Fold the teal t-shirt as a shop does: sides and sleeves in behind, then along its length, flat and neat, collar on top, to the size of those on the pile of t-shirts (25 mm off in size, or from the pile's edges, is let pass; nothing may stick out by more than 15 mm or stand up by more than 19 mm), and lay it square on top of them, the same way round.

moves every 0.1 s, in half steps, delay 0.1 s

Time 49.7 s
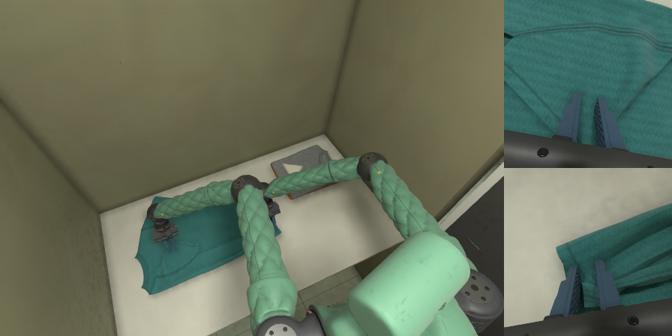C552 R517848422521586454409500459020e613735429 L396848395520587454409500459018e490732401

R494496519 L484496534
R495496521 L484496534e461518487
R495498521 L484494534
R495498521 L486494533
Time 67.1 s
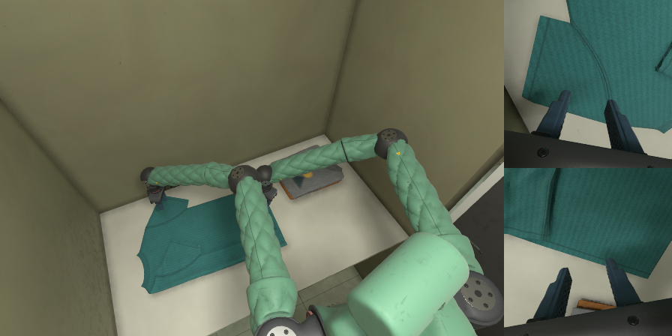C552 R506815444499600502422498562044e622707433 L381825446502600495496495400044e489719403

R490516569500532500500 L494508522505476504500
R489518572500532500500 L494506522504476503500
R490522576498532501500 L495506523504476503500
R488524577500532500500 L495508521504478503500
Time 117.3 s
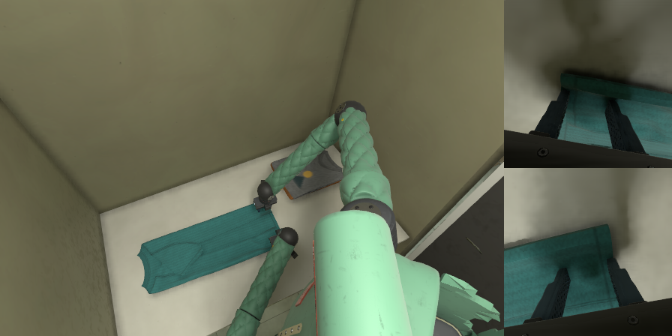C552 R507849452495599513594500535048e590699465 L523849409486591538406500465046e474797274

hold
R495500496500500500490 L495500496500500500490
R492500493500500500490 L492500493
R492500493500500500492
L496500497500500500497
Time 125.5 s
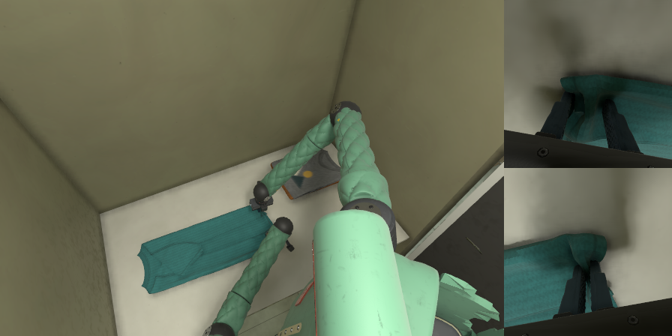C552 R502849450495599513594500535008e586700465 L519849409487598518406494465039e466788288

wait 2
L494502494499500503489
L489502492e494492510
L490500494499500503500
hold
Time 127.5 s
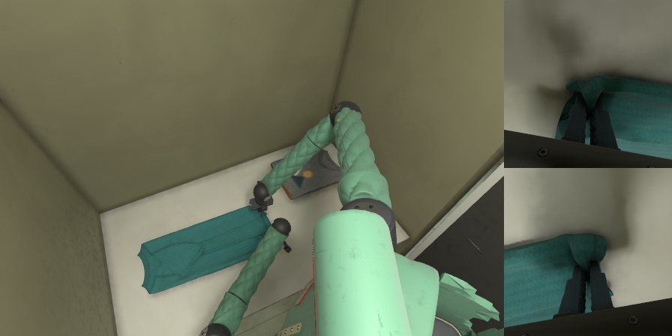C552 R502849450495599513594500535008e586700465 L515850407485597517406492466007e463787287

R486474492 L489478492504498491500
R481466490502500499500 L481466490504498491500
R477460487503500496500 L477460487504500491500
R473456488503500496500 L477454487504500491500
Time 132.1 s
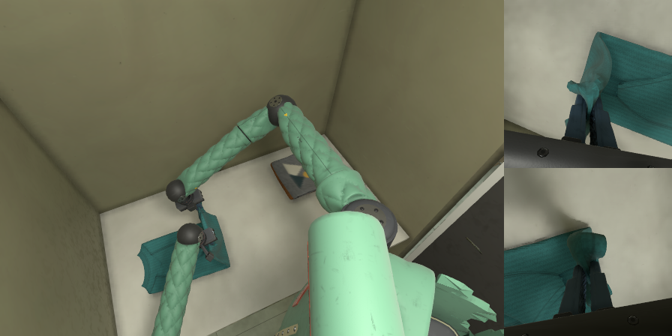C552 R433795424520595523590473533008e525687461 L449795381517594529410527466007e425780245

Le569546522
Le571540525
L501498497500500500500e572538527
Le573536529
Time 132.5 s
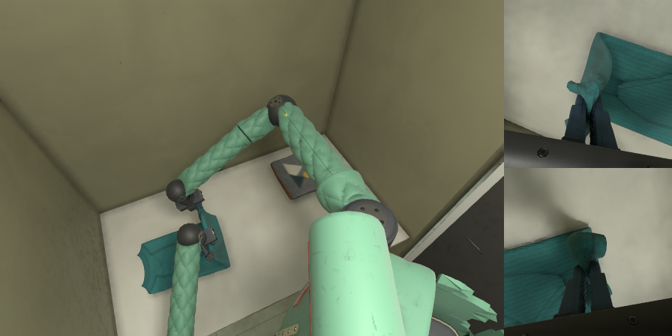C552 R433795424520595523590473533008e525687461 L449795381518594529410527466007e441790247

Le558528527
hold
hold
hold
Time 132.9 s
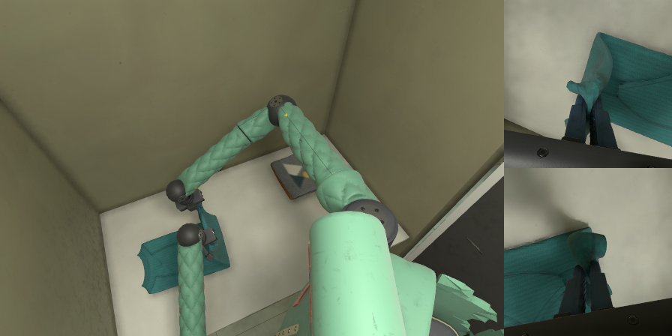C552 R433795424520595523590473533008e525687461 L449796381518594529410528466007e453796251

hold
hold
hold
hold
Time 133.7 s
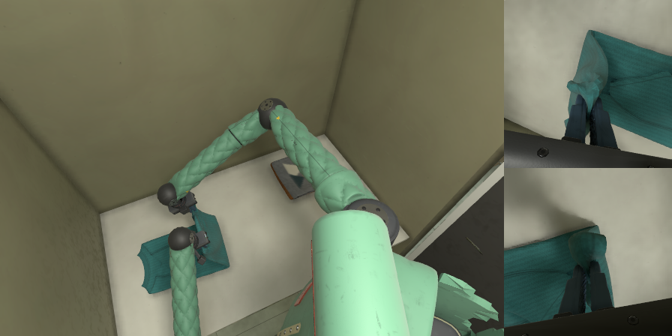C552 R424797420523594524589470533008e515688457 L440797378520593530411530466007e450795247

R415530462503500494500e403536439 L421532464503500494500
R425532468503500494500e408538436 L428532469503500494500
R432536471503500494500 L434538470503500494500
R439542472503500494500 L440542474503500494500
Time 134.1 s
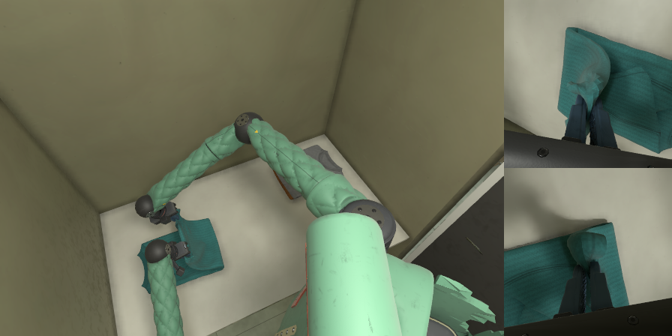C552 R406804413529592525588464532008e496694446 L423805371526591532413536467007e446794240

R440550474503500494500 L442552473503500494500
R440558474503498494500 L444558473504500491500
R444562473505498493500 L447562474
R451562477504500495500 L453562478503500494500
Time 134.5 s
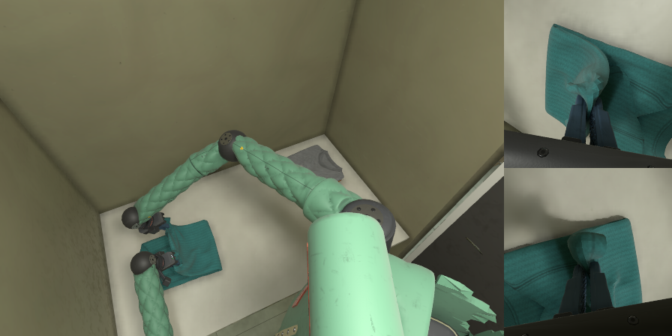C552 R393816409534590527585458532008e481703432 L411816366531589534415542468007e444794234

R456564478504500495500 L456564478503500494500
R460566481503500496500 L460564481
R466560484503498496500 L469562485503498496500
R475556488 L475558488
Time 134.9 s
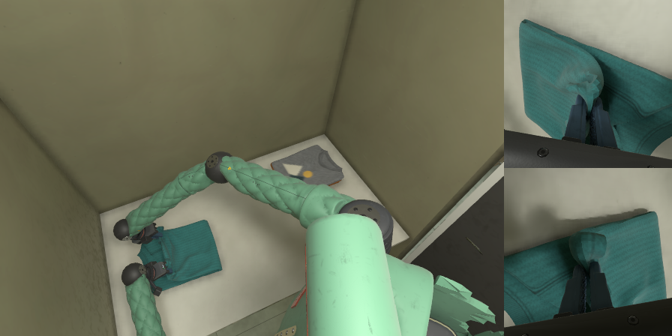C552 R383830405538588529583454530008e470714417 L401830362534587535416545469007e443794232

R484546493 L484548493
R491538496 L491538496
R496528497 L496528497500500500500
R500520500 L499520498
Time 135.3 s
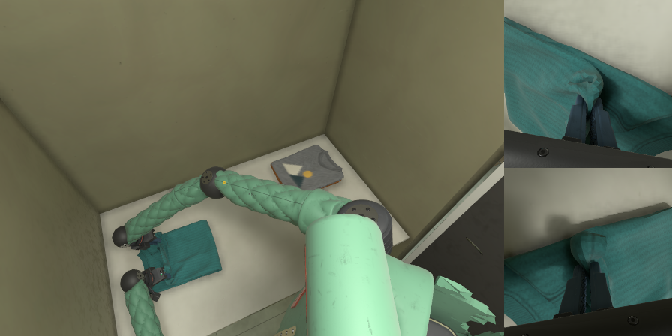C552 R379840403539587529583453531008e465723406 L398840361535586536417547469007e444794232

R502510499 L502510499
L502502499
hold
hold
hold
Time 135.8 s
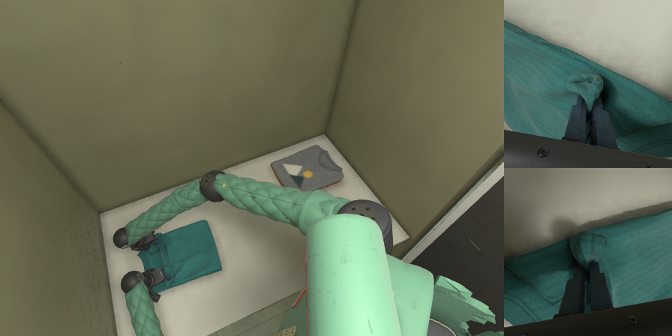C552 R379843403538588530583454531008e464725404 L398843361535586536417547469007e444794232

hold
L504496503
L505496504
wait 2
R502496499502500499527 L502496499500500500527
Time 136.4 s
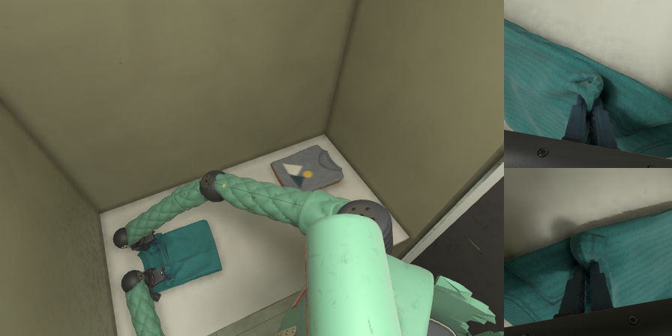C552 R379843403538588530583453531008e465725404 L398843361535586536417547469007e444794233

hold
R499498498500500500500 L499498498
R497498499 L496500497
R494498497 L493498495
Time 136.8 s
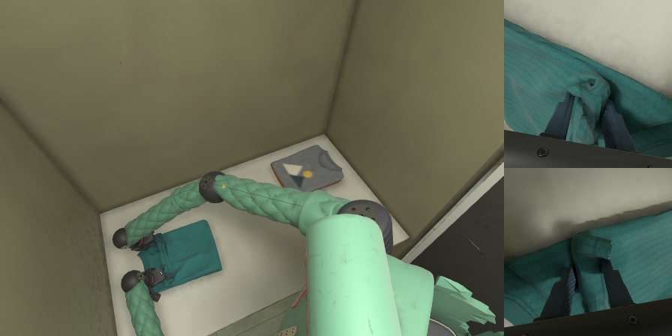C552 R378843403538587530583453531035e464725403 L397843361535586536417547469034e444794233

R490498494499500503500 L488498495499500503500
R484498493498500505500 L483498494498500505500
R478498489498500508500 L479500491498500508500
R473498488497500511500 L473500488495500512500
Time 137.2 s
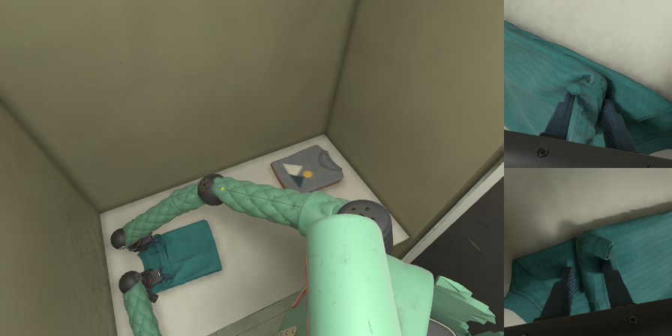C552 R375843402537588529584455531035e463726401 L394843360533587535416545468034e443793232

R470500487495500512500 L470500487495500512500
R471500489494500515500 L468500488494500515500
R475498488494500515500 L473500488494500515500
R480496493494500515500 L479498491494500515500
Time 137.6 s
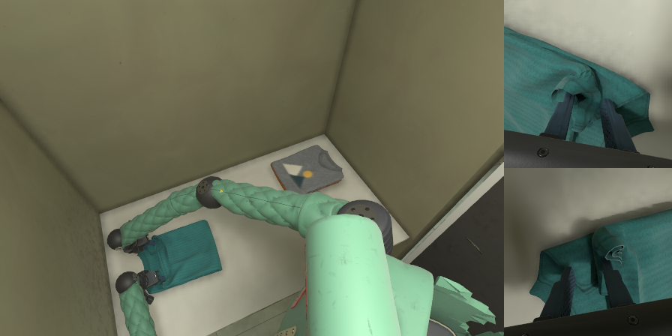C552 R368844399528592526588464532035e462727398 L387844358525591532413536467034e440792231

R485492494494500515500 L482492492493500513500
R489486497496500514500 L485486494495500512500
R491478496496500514500 L488478495496500514500
R493472495495500512500 L491472496496500514500
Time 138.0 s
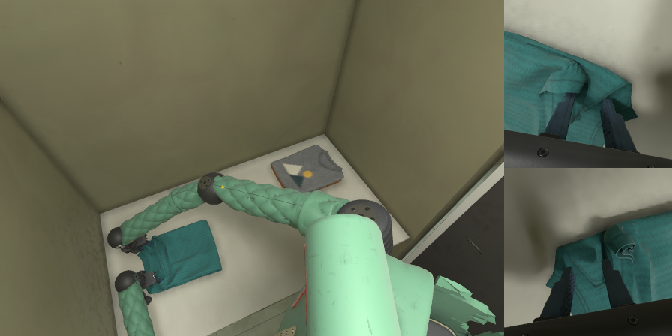C552 R364843398519595523591474533035e463725402 L383843356517594529410526466034e438790230

R498466496495500512500 L494466497495500512500
R500464496495500512500 L496466497494500510500
R504462503496500509500 L502464499496500509500
R508460502496500509500 L507460501498500508500
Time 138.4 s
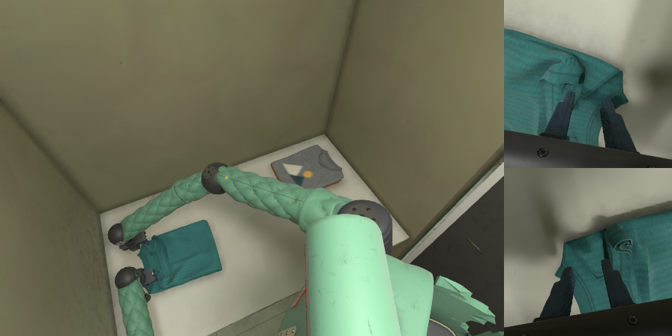C552 R363837397512597520592482534035e466721410 L382837355509596526408518465034e435789228

R516456507496500509500 L514456501498500508500
R521450509498500508500e517474532 L520452503498500508500
R528446514497500506500 L527448503497500506500
R534442516497500506500 L532444505497500506500
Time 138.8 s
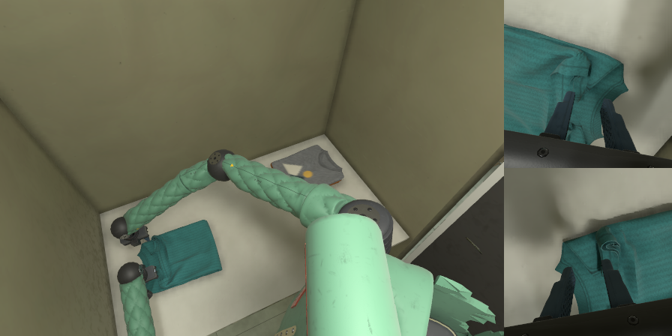C552 R366827399505598518593489534035e472714419 L384827356502597524407511465034e434788227

R538440520496500505500 L536440508497500506500
R539442517497500504500 L536440508e497500520
R525462512 L524462503499500503500
R511486503 L509486500
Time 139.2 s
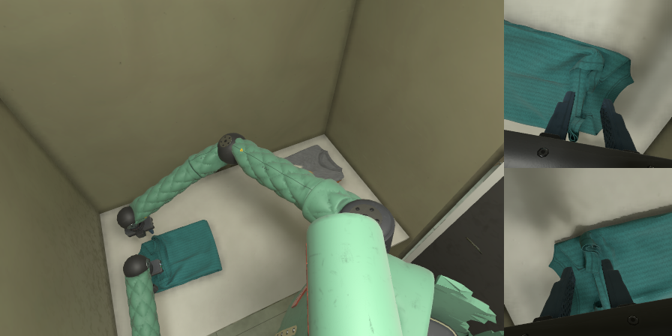C552 R373817402501599516594493535035e480705431 L391817357499597522407507465034e434787228

R501496497
L499498498
hold
hold
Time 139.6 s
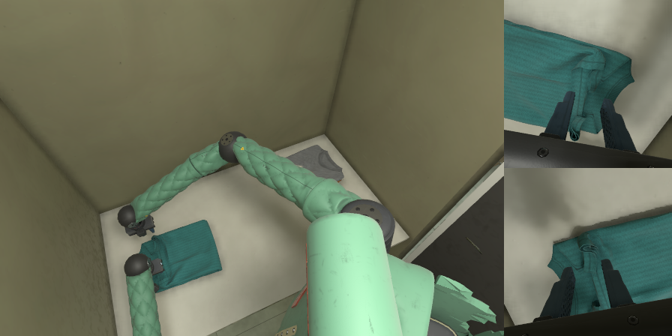C552 R374815403502599516594493535035e481705433 L392815357499597522407507465034e434788228

R504494500
R507494501 L504496498
R504496500
hold
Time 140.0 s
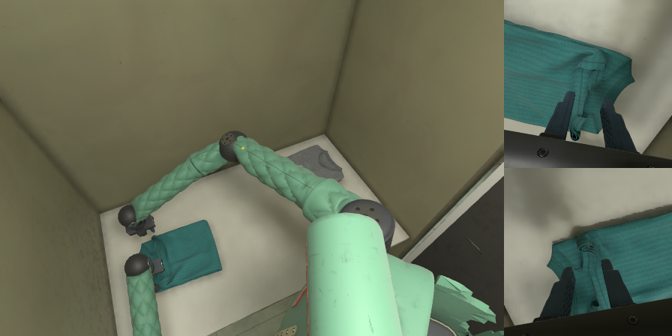C552 R375815403501599516594493535035e482704433 L392815357498597522407507465034e434788228

hold
hold
R520512507502500492473 L519514510504500491473
R538526516506500483500 L536532524506500483500
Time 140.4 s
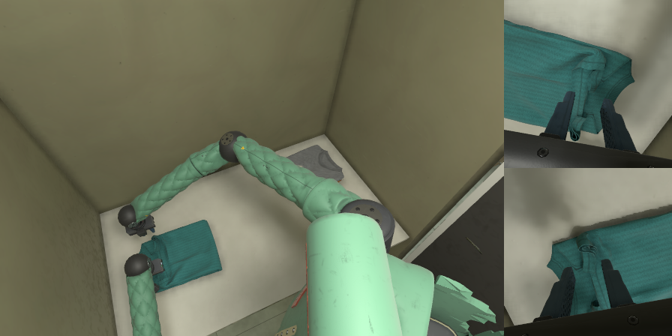C552 R374815403502599516594493535035e482704433 L392815357498597522407507465034e434788228

R545534519507500480500 L543542529507500480500
R539534517508500482500 L539542524508500482500
R534540516508500482500 L535542522508500482500
R529542511508500482500 L527542517506500483500
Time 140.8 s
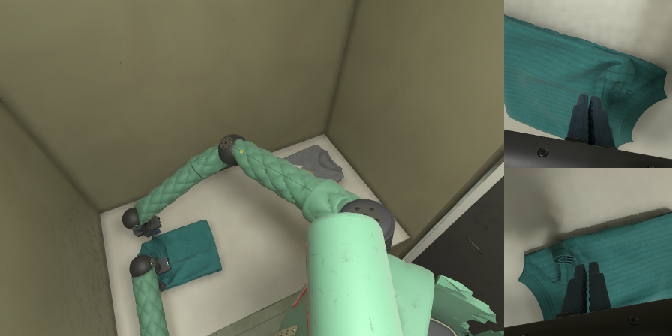C552 R383823407516596521591478534005e481707431 L400825363513595528409522465003e440791231

R520540507507500484500 L521540514506500485500
R516544505506500485500 L517544511506500485500
R513548502506500485500 L513548507506500485500
R507552501506500485500 L509548504506500485500
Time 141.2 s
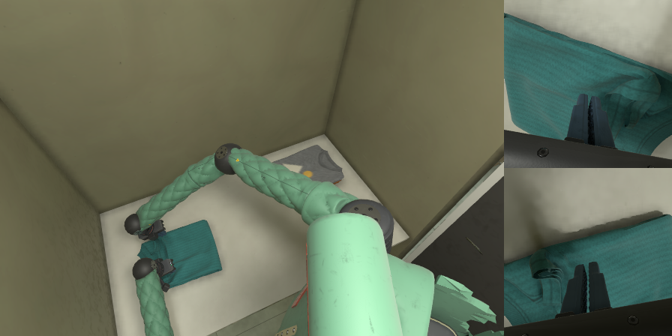C552 R387833409527593525588466533005e477713426 L404834366524592531412534467003e445794234

R504550500505500488500 L506546503505500488500
R504544498504500491500 L503538501505500493500
R494530497 L494526494503500496500
R484518493 L486516487
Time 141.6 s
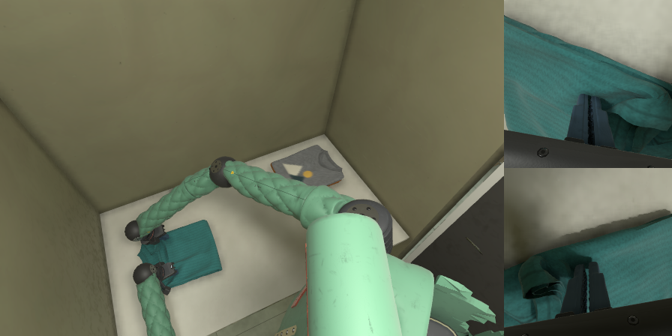C552 R387844409534590527585458532005e473721417 L405844367531589534415542468003e448796236

R477504492 L478504485
R475500491501500502497 L477500483
R472498490 L474498482
R468496488 L472498481499500503500
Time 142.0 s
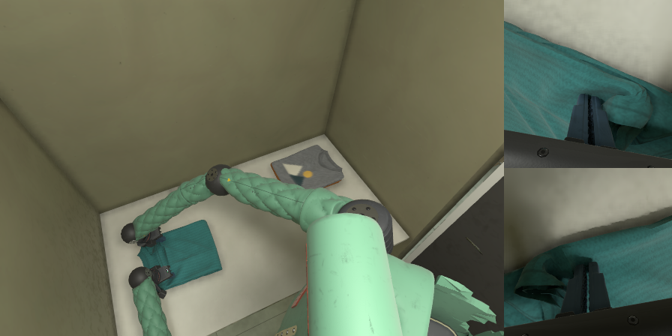C552 R382846408534590528585458531000e469725410 L400845364531589534415542468003e447795235

R468496488499500503507 L468498479
R465496487498500505500 L467498477499500503500
R466496489 L467496477499500503500
R465494487500500504500 L465496478498500505500
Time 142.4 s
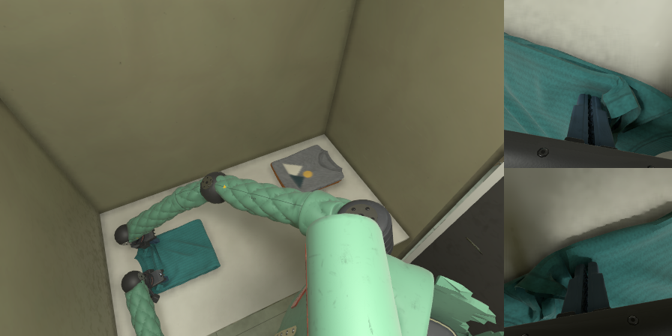C552 R376846406533590527586459531004e465727403 L394846360530589534415541468003e444794233

R466496489498500505500 L465498478498500505500
R466496489498498505500 L468498479498500505500
R468496488498498505500 L469496481498500505500
R473494488499500507500 L471496480497500506500
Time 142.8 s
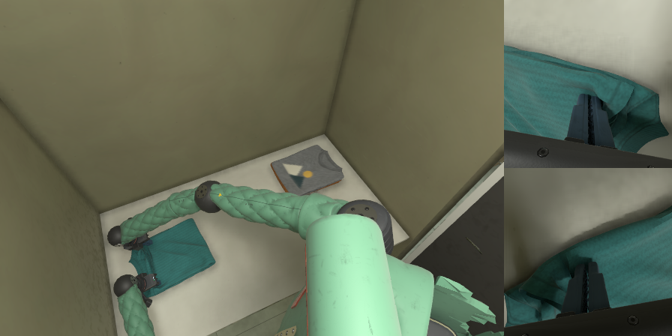C552 R367846403530592526587462532004e461728395 L386846355526591533413537467003e441792230

R475494491498500508500 L472498481497500506500
R476494490498500508500 L475498484497500506500
R480494493497500506500 L480496488497500506500
R484494493498500508500 L481496490498500508500
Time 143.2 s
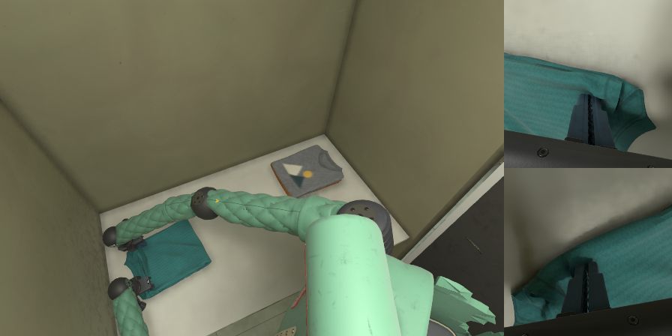C552 R360845401526593525589467533004e458730389 L380846351523592531412533467003e438790229

R490494494498500508500 L484496493498500508500
R492494498498500508500 L489494492498500508500
R494486497497500511500 L494488497496500509500
R497476499496500514500 L496478497495500512500
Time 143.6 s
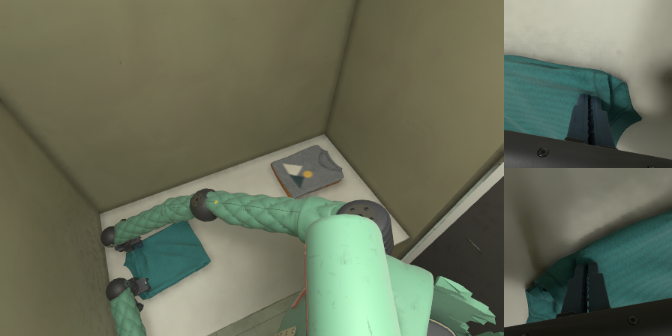C552 R357845400521595523590473533004e457730387 L376845350517594529410527466003e436789227

R500464500496500514500 L497466499494500515500
R502458499494500515500 L500458500494500515500
R506452499495500512500 L505456502495500512500
R514454501496500509500e510476531 L511454503496500509500
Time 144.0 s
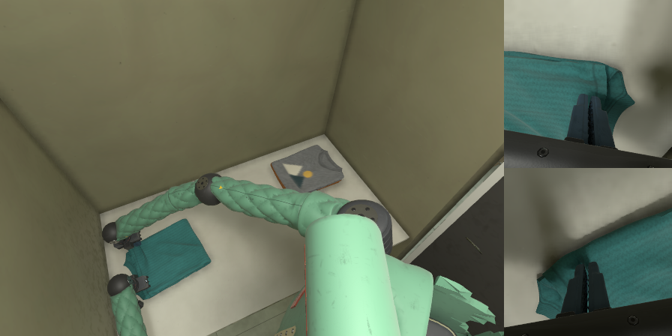C552 R356838400511597520593483534004e461724400 L375838350508596526408517465003e435788225

R522448502496500509500 L520450507498500508500
R530444504496500509500 L527446512498500508500
R542442506497500506500 L538444516497500506500
R551438506496500505500 L543438520497500506500
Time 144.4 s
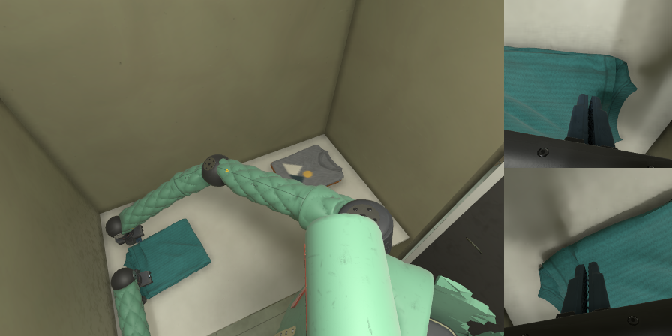C552 R360828400504598518593490534004e467714414 L379828351502597524407511465003e434787224

R558432509496500505500 L549434523
R559436508497500504500 L548436521497500504500
R540456506 L533456514
R516484500 L514484504
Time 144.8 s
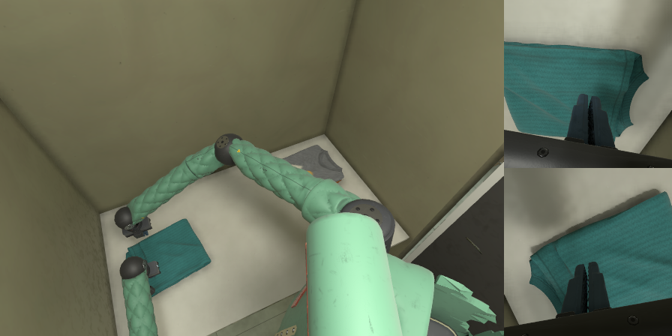C552 R372815402501599516594494535004e478704429 L389816356499597522407507465003e434787227

hold
hold
hold
hold
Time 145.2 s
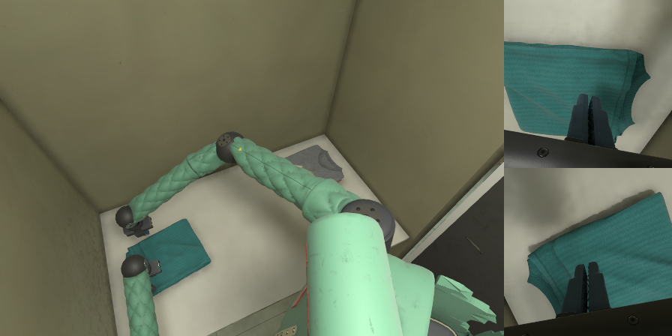C552 R372815402501599516594493534004e479703431 L389815356499598522407507465003e434787227

R518492504499498503540
R531488510500498504540
R541486516499498507540
R545486516499496507540
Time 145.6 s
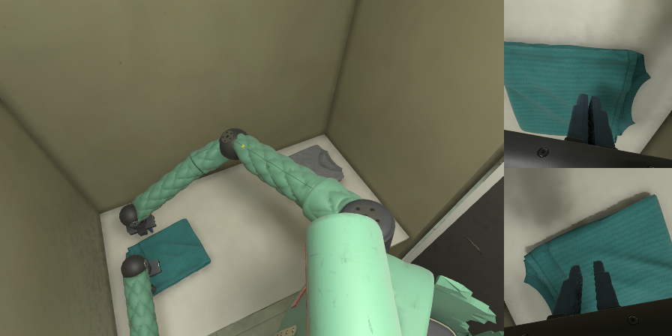C552 R376814404499599516593495535027e483702434 L390815356499598522407507465003e434787227

R552486519499496507500
R556484519500496509500e545490537
R561482524499496510500e552488540
R566480525499496510500e563488543
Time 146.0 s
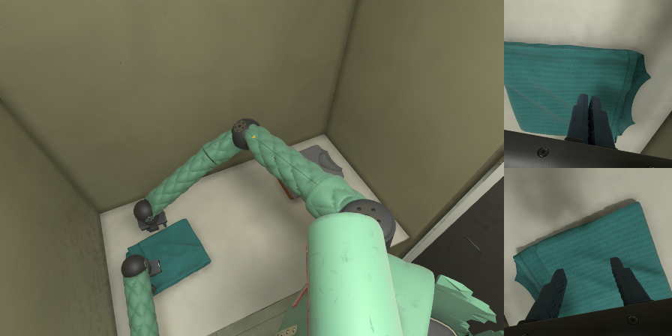C552 R387811408492598516592501538056e493699443 L390815356499598522407507465003e434787227

R571480525499496510500e566492541 L502496499
R573480526500494512500e571492541
R574480528498494513500e574492539
R577478528498494513500
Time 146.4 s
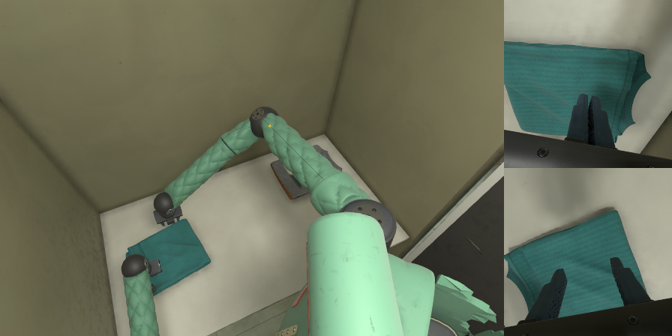C552 R402808414483598515590509542056e509694453 L390815356499598522407507465003e433787227

R580476529498494513500
R581480526500494512500
R583478530500496512500
R582476528499496514500e597490527
